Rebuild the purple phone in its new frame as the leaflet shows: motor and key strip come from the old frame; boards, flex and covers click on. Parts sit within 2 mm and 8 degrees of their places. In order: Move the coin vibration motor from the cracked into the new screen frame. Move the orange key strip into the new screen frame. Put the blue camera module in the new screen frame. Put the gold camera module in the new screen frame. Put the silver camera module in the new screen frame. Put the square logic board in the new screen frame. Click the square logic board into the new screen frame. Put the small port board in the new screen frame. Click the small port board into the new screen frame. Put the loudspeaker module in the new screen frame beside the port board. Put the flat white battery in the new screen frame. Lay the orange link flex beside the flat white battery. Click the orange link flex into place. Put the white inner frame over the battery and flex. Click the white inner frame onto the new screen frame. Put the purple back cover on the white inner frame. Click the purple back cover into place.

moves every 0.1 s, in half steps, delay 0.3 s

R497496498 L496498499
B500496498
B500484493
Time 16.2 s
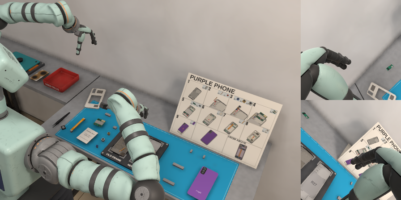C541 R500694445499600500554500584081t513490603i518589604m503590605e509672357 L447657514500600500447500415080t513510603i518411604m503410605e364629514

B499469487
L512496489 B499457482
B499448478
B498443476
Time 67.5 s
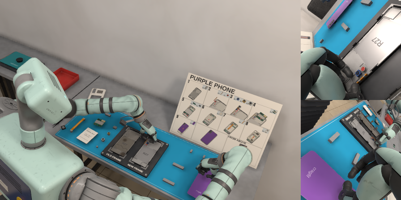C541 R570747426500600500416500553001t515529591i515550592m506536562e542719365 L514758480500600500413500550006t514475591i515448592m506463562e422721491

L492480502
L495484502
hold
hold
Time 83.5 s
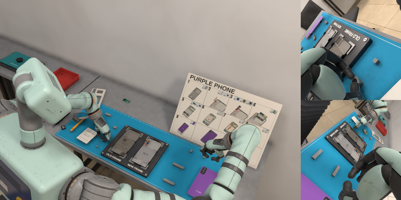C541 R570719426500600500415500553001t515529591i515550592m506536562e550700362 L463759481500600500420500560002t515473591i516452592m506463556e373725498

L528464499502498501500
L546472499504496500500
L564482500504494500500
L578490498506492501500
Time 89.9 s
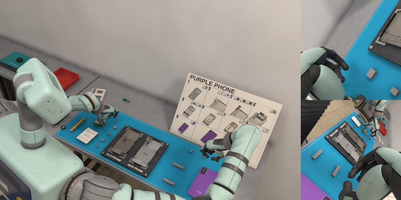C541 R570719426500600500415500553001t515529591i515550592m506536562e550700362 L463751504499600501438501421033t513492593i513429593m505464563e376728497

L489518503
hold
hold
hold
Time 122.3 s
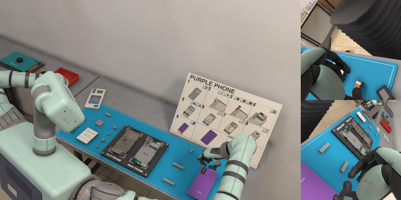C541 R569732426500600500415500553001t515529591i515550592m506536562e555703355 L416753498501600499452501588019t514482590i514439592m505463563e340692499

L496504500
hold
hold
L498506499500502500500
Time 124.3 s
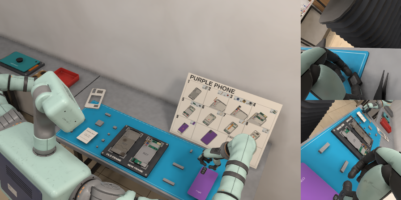C541 R569732426500600500415500553001t515529591i515550592m506536562e555703356 L413762500500600500454500589010t514477590i515446592m505463563e339696499

hold
Lt500496498i500505498m500500497
Lt500495498i501506498m500500497
hold
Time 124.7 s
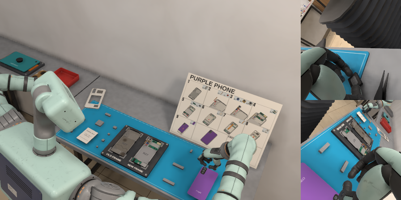C541 R569732426500600500415500553001t515529591i515550592m506536562e555703356 L413761500500600500454500589010t514477591i515446592m505463560e339696499

L498496499m500500497
L498486499
L499474497
L506462494m500500498
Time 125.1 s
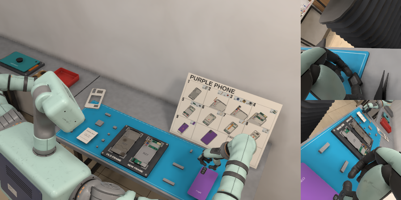C541 R569732426500600500415500553001t515529591i515550592m506536562e555703356 L413761500500600500454500589010t515477591i515446592m505463557e339696499

L516456488500498500500
L537464477500494500500
L558476468499492497500m500499498
L572488459499488497500
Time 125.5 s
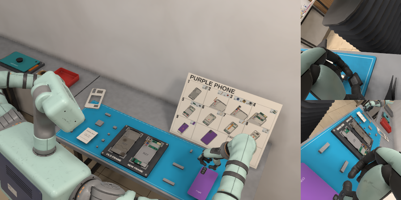C541 R569732426500600500415500553001t515529591i515550592m506536562e555703356 L415754499500600500454500589010t515477591i515446592m505463555e340692499

L579494454499486497500
L583496451500486496500
L584498450500484496500
L586498451500484496500
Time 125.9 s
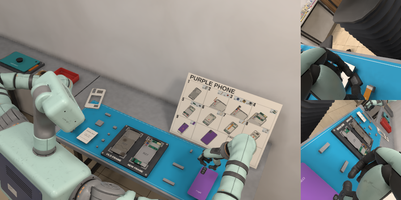C541 R569732426500600500415500553001t515529591i515550592m506536562e555703356 L430751491501600500446501584010t515477591i515446592m505462553e347701505

L585496452500484496500
L583496451500484496500
L583498451500484496500
L585498452501484494500
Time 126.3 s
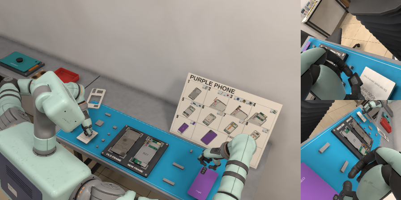C541 R569732426500600500415500553001t515529591i515550592m506536562e555703355 L449751480503600500437501578010t515477591i515446592m505462553e363712511

L585498452501484494500
L583498451500486496500
L583498451500486496500
L585498452500484496500e594528482
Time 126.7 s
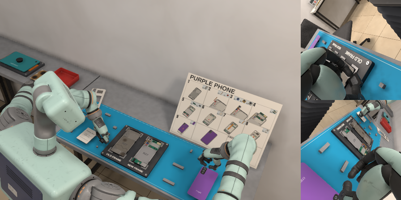C541 R569732426500600500415500553001t515529591i515550592m506536562e555703355 L468751470505600501428503570010t515477591i515446592m505462553e383718514

L585498452498484495500
L582498453500484496500
L579498454500484496500
L573500457500486496500
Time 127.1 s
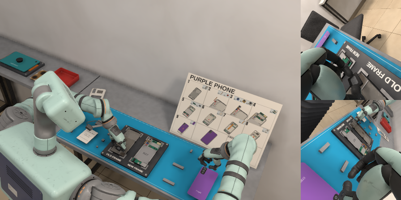C541 R570732426500600500415500553001t515529591i515550592m506536562e555703355 L487751459507600502421505562010t515477591i515446592m505462553e405723510

L565502462500488496500
L552506471500490496500
L539512478500492496500
L523516487
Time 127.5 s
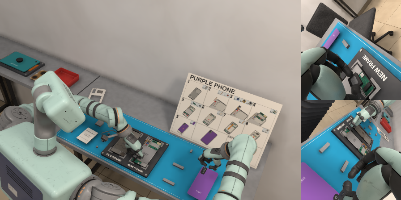C541 R570732426500600500415500553001t515529591i515550592m506536562e555703355 L503752450509600503416506553010t515477591i515446592m505462553e422724504

L508518493
L501510498
hold
hold
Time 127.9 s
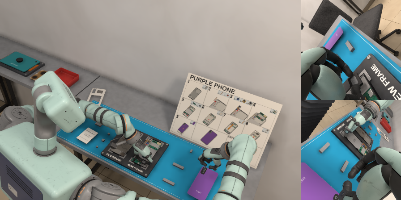C541 R570732426500600500415500553001t515529591i515550592m506536562e555703355 L510755447510599503414507550010t515477591i515446592m505462553e427726499

hold
hold
L497498501
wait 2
L496496500
hold
L497496501
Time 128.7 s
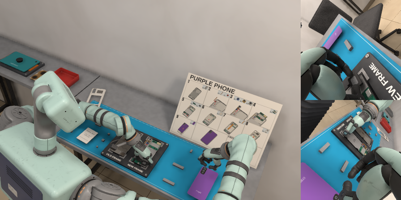C541 R570732426500600500415500553001t515529591i515550592m506536562e555703355 L510756447510599503414507550010t515477591i515446592m505462553e427727499

L497498501496500503500
L497502501487502507500
L497504501485502508500
L497504501
L497504501
hold
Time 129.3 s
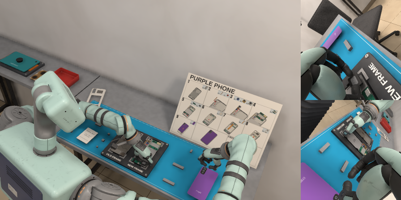C541 R570732426500600500415500553001t515529591i515550592m506536562e555703355 L510757447507600497414508550010t515477591i515446592m505462553e426727500

L496500500
L494498499
L494498499
hold
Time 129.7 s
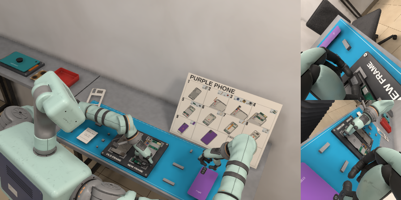C541 R570732426500600500415500553001t515529591i515550592m506536562e555703355 L510758447506600495414508550010t515477591i515446592m505462553e426728499

hold
Lt501497498i501505498
Lt500499499i500502499
Lt500501500i500499500
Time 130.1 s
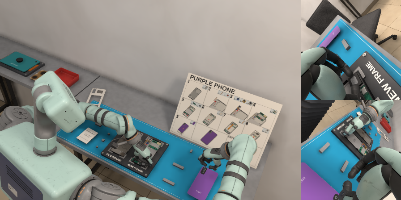C541 R570732426500600500415500553001t515529591i515550592m506536562e555703355 L509758447506600495414508550010t514477591i515446592m505462553e425728500

Lt500502500
Lt500503500i500498500
Lt499503500i499497500
Lt499503500
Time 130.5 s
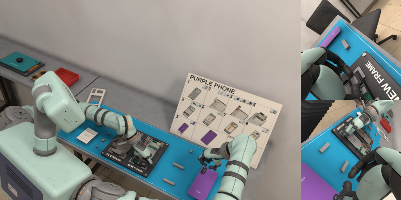C541 R570732426500600500415500553001t515529591i515550592m506536562e555703355 L509758447506600495414508550010t515477590i515445592m505462553e425728500

Li500498500
hold
L498494499
L498490499t500500501
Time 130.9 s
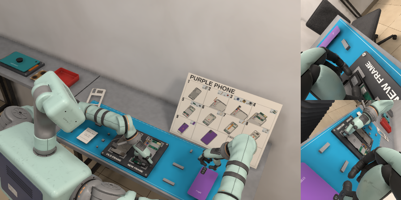C541 R570732426500600500415500553001t515529591i515550592m506536562e555703355 L509758447506600495414508550016t514481590i514442592m505462553e425728500

L496484498t500499500i500499499m500501503
L496482500m500501506
L497486501t500499500m500502506
Li499500500m500500505
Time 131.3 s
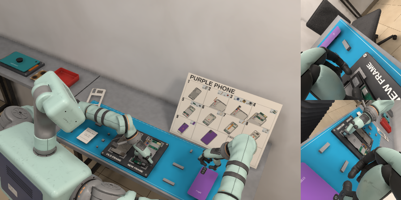C541 R570732426500600500415500553001t515529591i515550592m506536562e555703355 L509756447506600495414508550016t514481591i515442592m505462553e426727500

Lt500499500m500500504
L496498498i500501500
hold
hold
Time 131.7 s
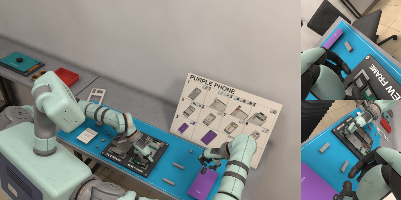C541 R570732426500600500415500553001t515529591i515550592m506536562e555703355 L509755447506600495414508550015t514480591i514441592m505464560e426726500

L488486505t499506500i499494500
L475476514t498511501i499489500e483496514
L455478526t499516506i499484506
L437486537501502503500t500516511i500485512
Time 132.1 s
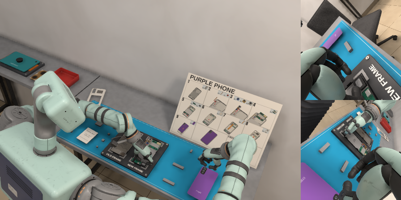C541 R570732426500600500415500553001t515529591i515550592m506536562e555703355 L508754447506600495414508550016t514481591i514441592m505464562e425726501

L424492545t500512510i500490510
L414496549501502503500i500494505
L412498550503502504500
L412498550503502504500t500501501
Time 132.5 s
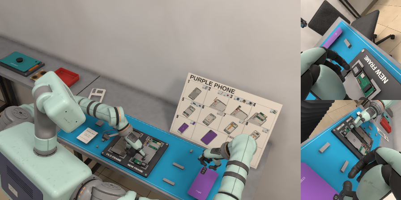C541 R570732426500600500415500553001t515529591i515550592m506536562e555703355 L496751455505600496414507551043t513499601i513422602m505464562e413724507

L412498550503504504500e403488516
L414498551
L414498551501502503500
L414498551503502504500
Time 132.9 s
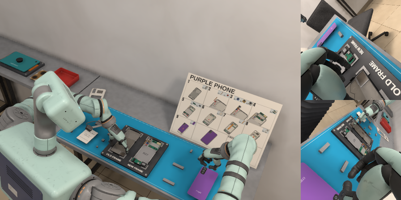C541 R570732426500600500415500553001t515529591i515550592m506536562e555703355 L477751466504600497415505553047t513501603i513419603m505464562e392722513

L412498550503502504500
L414498551503502504500
L423502547
L434508539501502503500
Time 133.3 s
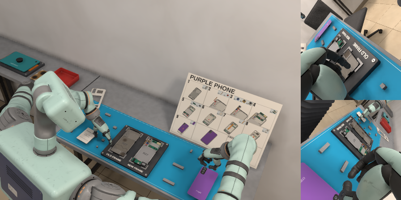C541 R569732426500600500415500553001t515529591i515550592m506536562e555703355 L458751477502600499416503554047t513502603i513419603m505464562e369715512

L455518526
L475524514501502503500
L488516505
hold
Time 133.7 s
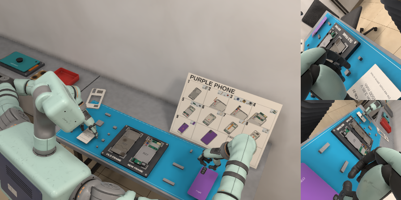C541 R569732426500600500415500553001t515529591i515550592m506536562e555703355 L444754485501600499417501555047t513502603i513419603m505464562e353708508

hold
L498496499
L498498499
L498504499
L498508499
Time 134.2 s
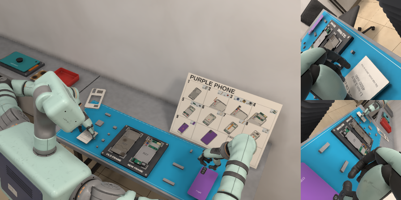C541 R569732426500600500415500553001t515529591i515550592m506536562e555703355 L443756486500600500417500556047t513502603i513419603m505464562e352708507

L498508499
L498508499
hold
hold
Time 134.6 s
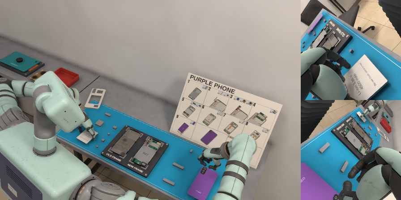C541 R569732426500600500415500553001t515529591i515550592m506536562e555703355 L443758486500600500417500556047t513502603i513419603m505464562e352709507

L498498499
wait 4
L499498497
hold
hold
hold
Lt500496496i500506494
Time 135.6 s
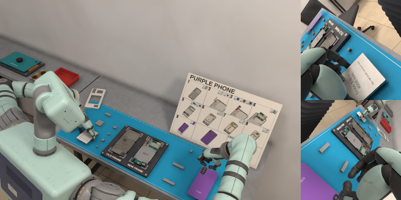C541 R569732426500600500415500553001t515529591i515550592m506536562e555703355 L443759486500600500417500556047t513502603i513419603m505464562e353710507

Lt500495494
Li500505494
Lt500496496i500501498
Lt500497503i500504502
Lt500494503i500508502m500500498
Lt501491503i501511501m500500497
